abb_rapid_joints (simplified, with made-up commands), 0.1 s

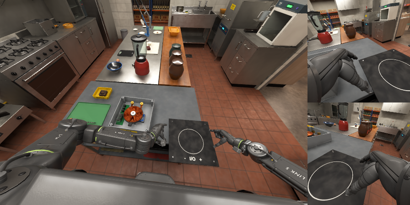R joints -26 71 -14 104 -61 13 154, 381 -324 105, 4 54 -84, 100 5 8, 59, tips 13 -11 103, 13 85 105, 5 36 62, -8 34 56, -17 33 50. L joints 44 33 -99 120 -13 -61 121, 374 -40 132, 9 -56 -82, -99 -1 -11, 60, tips 12 10 103, 13 -89 104, 5 -36 62, -8 -34 56, -18 -33 50. Torso joints 919. Base. Head 6 52. Camera 128 6 723, 62 6 -78, 10 -99 0
T_ROB_R: MoveAbsJ [-26.3,71.0,-14.2,104.3,-60.7,12.6,153.7], v10, fine, tool0;
T_ROB_R: g_MoveTo 59.2;
T_ROB_R: Set_thumb [12.9,-10.9,103.1];
T_ROB_R: Set_index [12.8,85.5,105.0];
T_ROB_R: Set_middle [5.5,36.3,62.4];
T_ROB_R: Set_ring [-8.1,33.5,55.5];
T_ROB_R: Set_little [-17.5,32.8,50.2];
T_ROB_L: MoveAbsJ [44.5,33.4,-98.8,119.7,-12.9,-61.2,121.4], v10, fine, tool0;
T_ROB_L: g_MoveTo 60.2;
T_ROB_L: Set_thumb [12.4,10.4,103.3];
T_ROB_L: Set_index [13.0,-88.7,104.0];
T_ROB_L: Set_middle [4.8,-36.3,62.2];
T_ROB_L: Set_ring [-8.3,-33.7,55.5];
T_ROB_L: Set_little [-17.9,-33.0,50.2];
Set_torso [919.1];
Set_base [0.0,0.0,0.0];
Set_head [5.7,51.5];

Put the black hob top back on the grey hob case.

T_ROB_R: MoveAbsJ [-28.2,59.0,-1.8,89.8,-54.4,29.1,137.8], v600, fine, tool0;
T_ROB_R: g_MoveTo 59.0;
T_ROB_R: Set_thumb [12.3,-10.6,102.6];
T_ROB_R: Set_index [12.8,89.0,103.5];
T_ROB_R: Set_middle [5.5,36.3,61.9];
T_ROB_R: Set_ring [-8.5,33.6,55.3];
T_ROB_R: Set_little [-17.2,32.8,50.3];
T_ROB_L: MoveAbsJ [40.8,30.4,-100.7,110.9,-19.4,-56.6,126.2], v400, fine, tool0;
T_ROB_L: g_MoveTo 60.5;
T_ROB_L: Set_thumb [12.4,10.3,103.6];
T_ROB_L: Set_index [13.0,-88.9,104.1];
T_ROB_L: Set_middle [5.1,-36.1,62.8];
T_ROB_L: Set_ring [-7.8,-33.7,55.1];
T_ROB_L: Set_little [-17.5,-32.5,50.6];
Set_base [-0.1,0.0,0.0];
